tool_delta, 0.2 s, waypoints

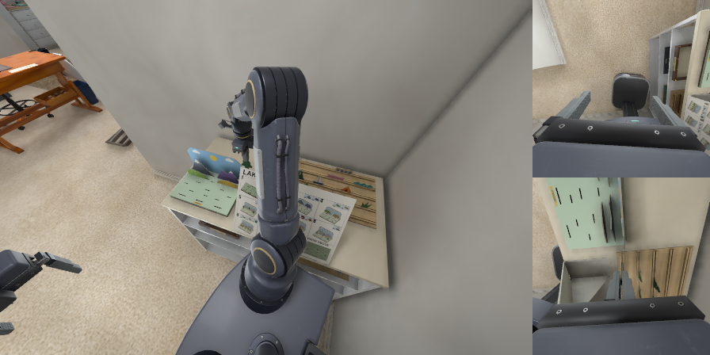R -87 549 541, 0 100 0, 34 0 94, 2. L -460 436 35, 0 100 0, 53 0 85, 110. Base. Head -58 52. Camera 1589, 0 78 62, 100 0 0

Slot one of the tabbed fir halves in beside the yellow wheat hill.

R530460508500500500498 L500500500500500500500
